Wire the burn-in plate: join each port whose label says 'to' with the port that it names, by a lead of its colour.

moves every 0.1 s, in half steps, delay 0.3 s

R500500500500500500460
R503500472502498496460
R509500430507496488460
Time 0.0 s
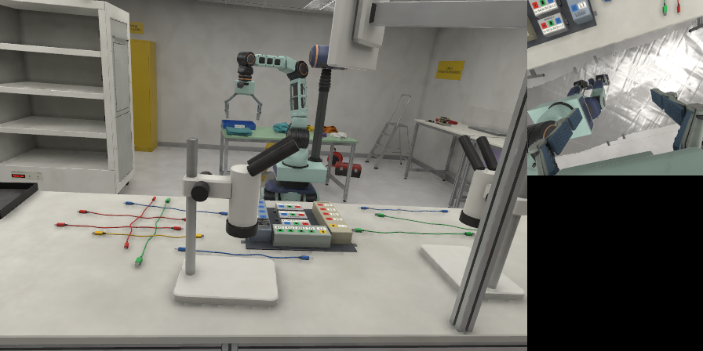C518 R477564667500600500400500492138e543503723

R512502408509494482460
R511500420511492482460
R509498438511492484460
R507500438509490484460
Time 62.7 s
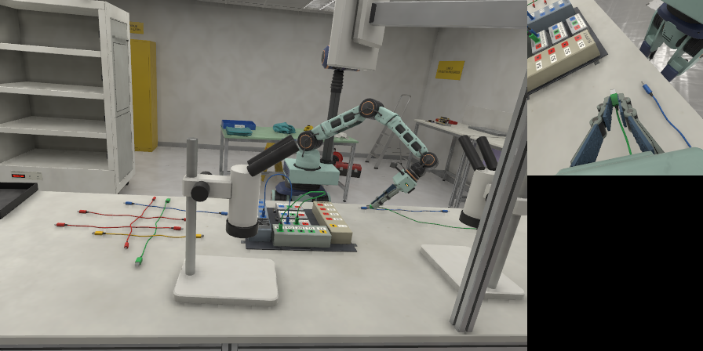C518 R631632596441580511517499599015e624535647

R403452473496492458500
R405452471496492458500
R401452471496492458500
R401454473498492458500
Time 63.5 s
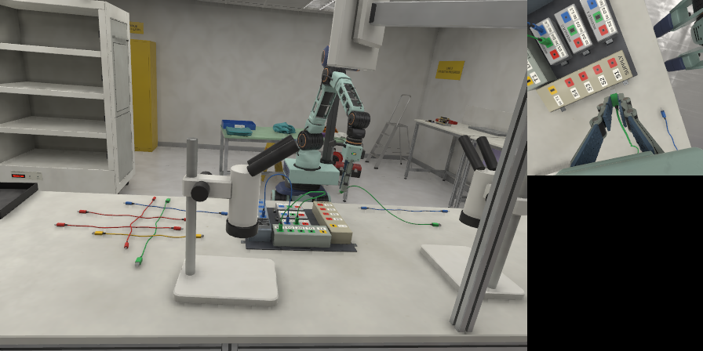C518 R591612585494600501506500600015e578504661

R401462471500492458500
R403466473502492458500
R401482473502492456500
R405508473502492456500
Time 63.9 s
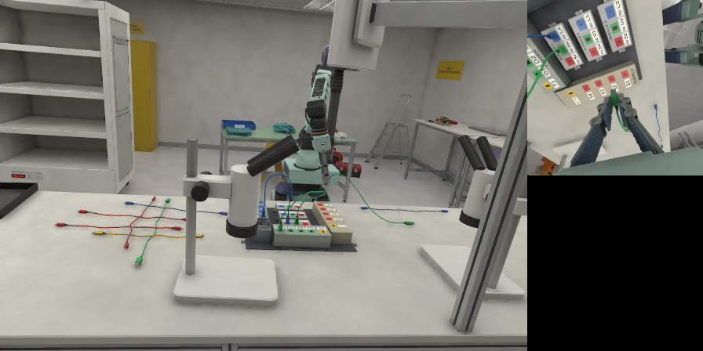C518 R568600578530595501498500600015e566506656

R423552478504494460500
R447592485504496466500
R464614490503498476500
R472616494501500484500
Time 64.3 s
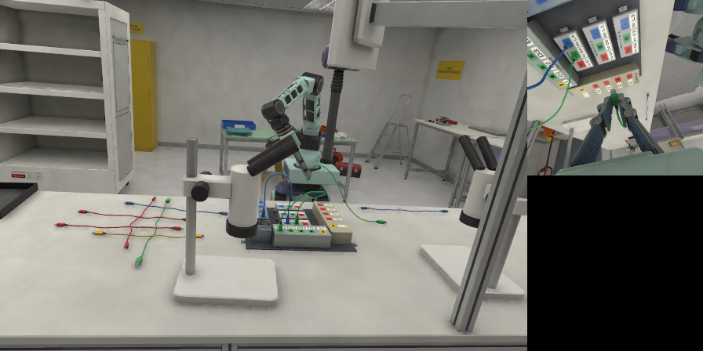C518 R547596572559581504493500600015e550517640

R486606497
R494588502
R500550500500500502500
hold
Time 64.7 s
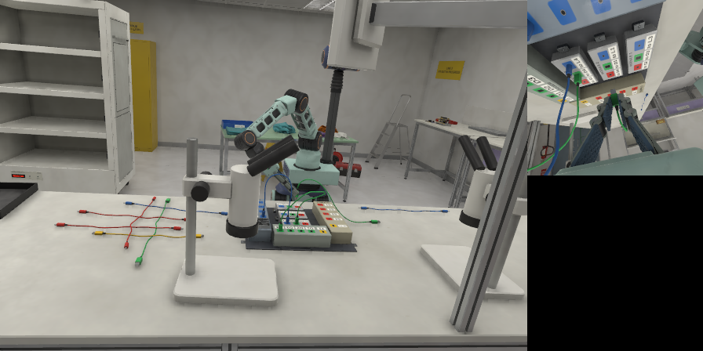C518 R537617569574567507490500600015e534536626

hold
hold
hold
hold
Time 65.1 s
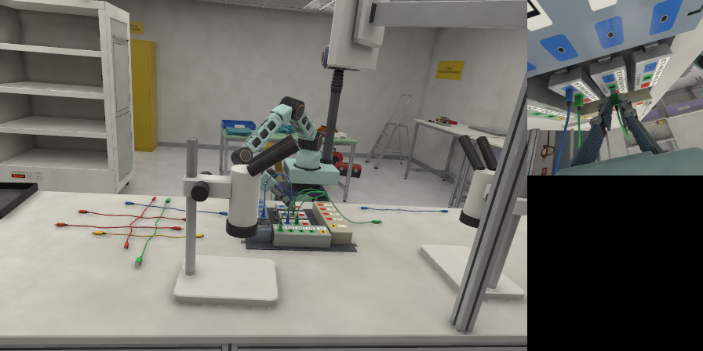C518 R536629568574567507491500600015e532542623

hold
hold
hold
R500496500
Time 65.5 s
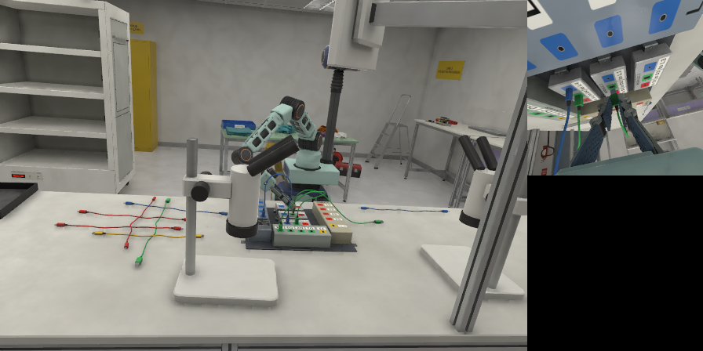C518 R536629568574567507491500600015e532542623

R500490500
R500490500
hold
hold
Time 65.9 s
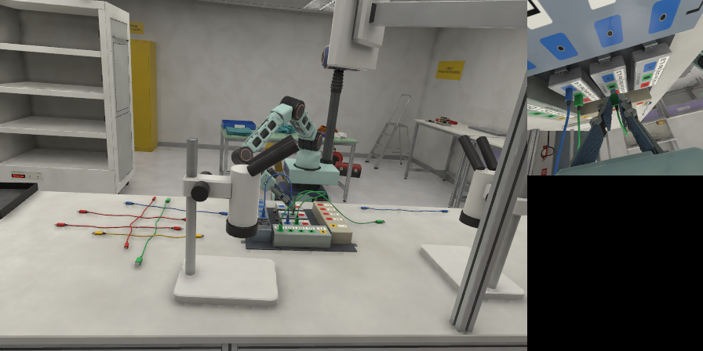C518 R536629568574567507491500600015e532541623

hold
R500504500
R500508498
R500510498
R500510500
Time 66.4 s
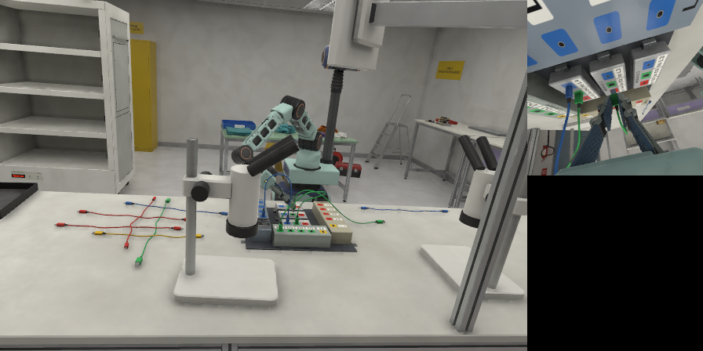C518 R536628568574567507491500600015e532541624

R500510500
R500512500
R498512500
R498510500
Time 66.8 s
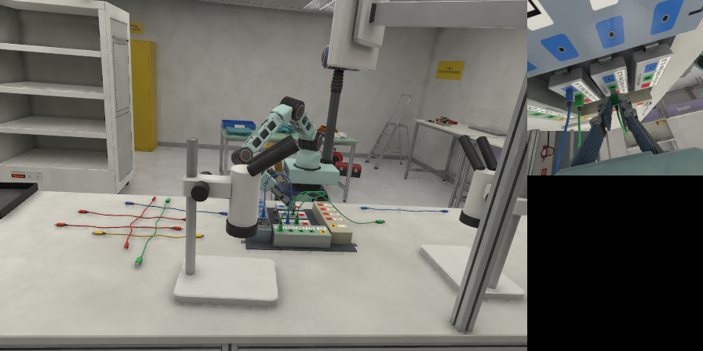C518 R536630568574567507491500600015e532542623

R500510500
R500512500
R500516500
R500518500502502502500
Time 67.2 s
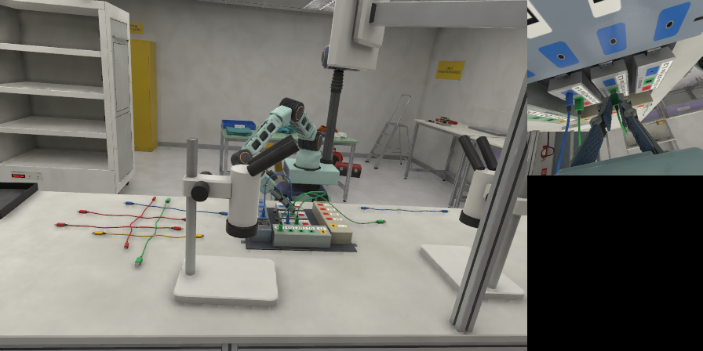C518 R536632568574567507491500600015e531543622

R500518500
R500522500
R500524500
R500528500
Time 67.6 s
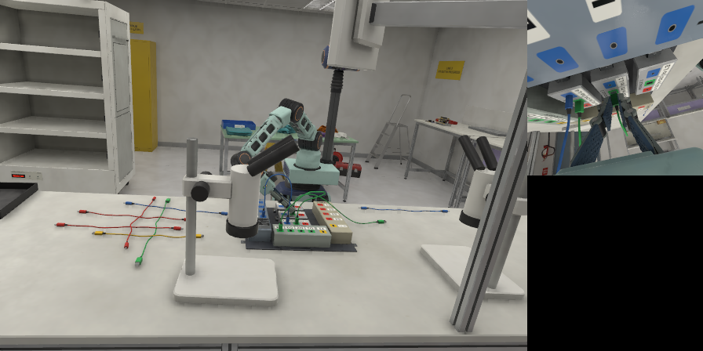C518 R536633568575566507491500600015e531544622

R500532500
R500528500
R500502498500500502500
hold
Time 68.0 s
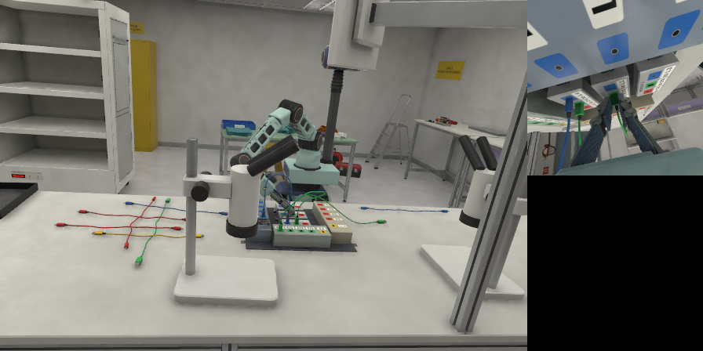C518 R536634568575566507491500600015e530545622

hold
R500502500500500502500
hold
hold
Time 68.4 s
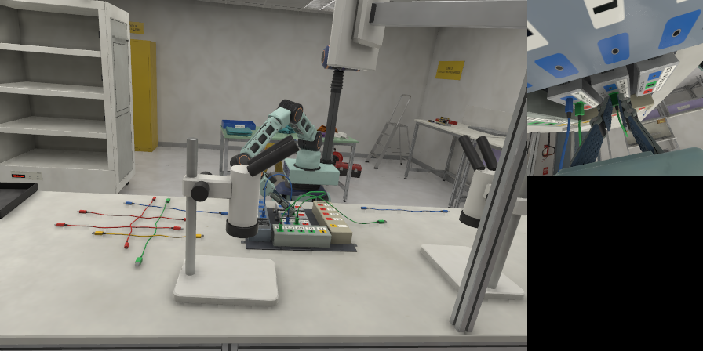C518 R536634568575566507491499600015e530545622

R500502500500500502511
R500502500500500504500
hold
hold
hold
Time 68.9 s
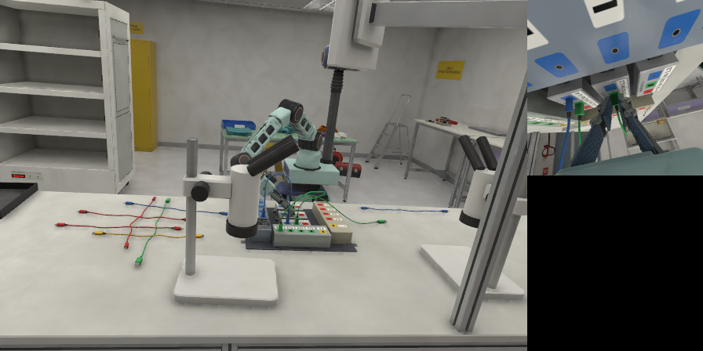C518 R536634568575566507491500600015e530545622

hold
R482460497
R464420496
R466392496500500500500
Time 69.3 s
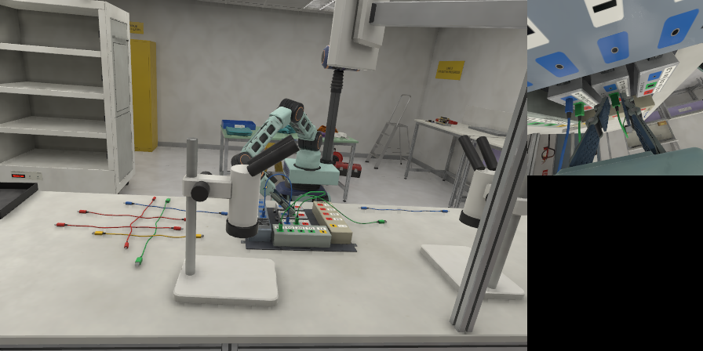C518 R536635568574567507491499600026e531544622

R484382497
R496378498
R506378500500498498510
R524388501
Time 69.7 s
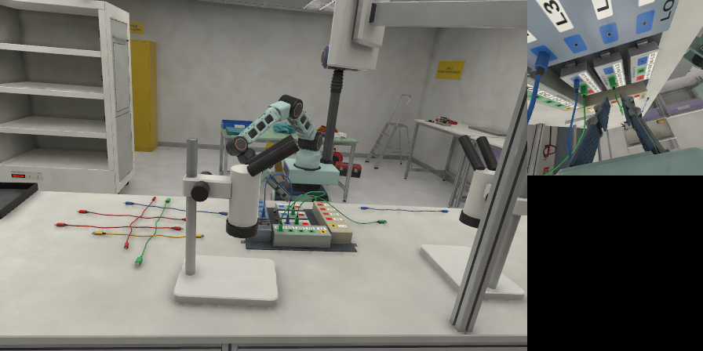C518 R530617567574567507491500600026e530540625

R548406505500496496500
R584452511500494494500
R609496514502492494500
R619520515502492494500
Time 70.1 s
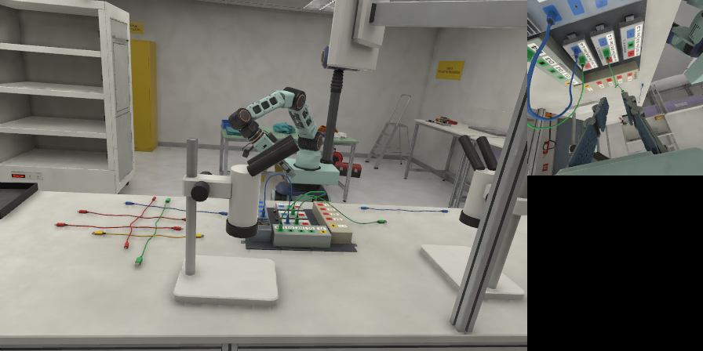C518 R533592568574567507491500600036e533532630

R621530515500492496500
R613540514500494496500
R613548516500494496500
R609552514500492496500
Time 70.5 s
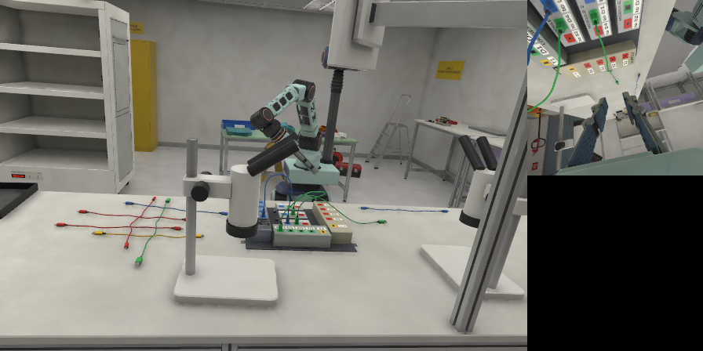C518 R557591571576564512485499599036e543523635

R607556514500492496500
R607560514500494496500
R605562516500494496500
R605564516500494496500e539514476
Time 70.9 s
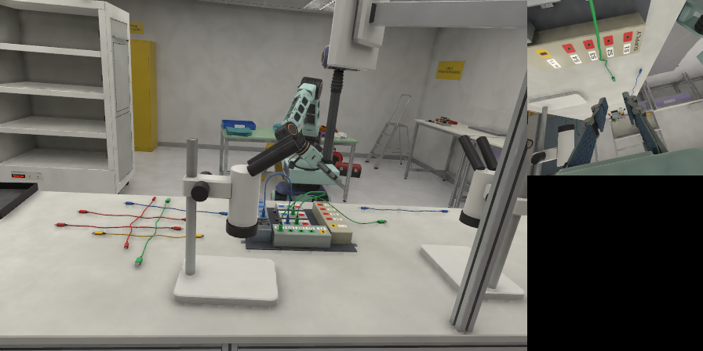C518 R581601575577562517479500598036e552519636

R601568514500494496500
R601574514500494498500
R589578513
R567578512
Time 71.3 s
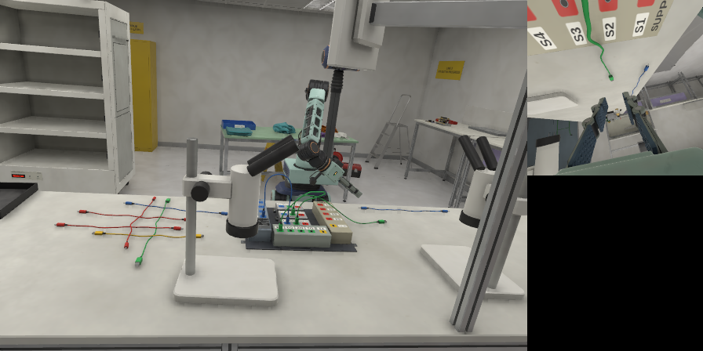C518 R604615578578559521474500597036e559521632

R543574510
R518544505
R504514502500500500500
hold
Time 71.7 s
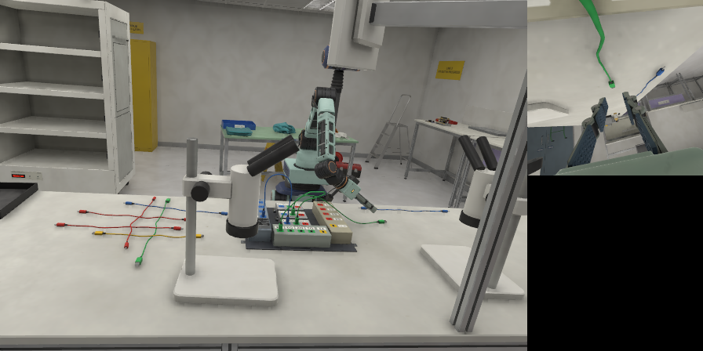C518 R622632581578558523472500596036e566528625

hold
R516506501
R532514506500502500500
R546522509
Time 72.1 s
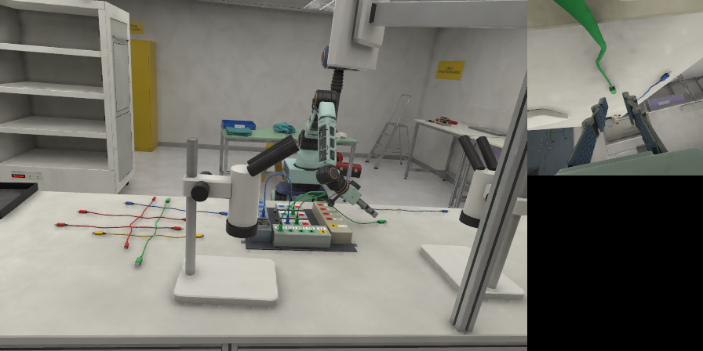C518 R623636581578558523472500596036e567531622

R545528511498502502500
R538532508
R526532507
R512524503
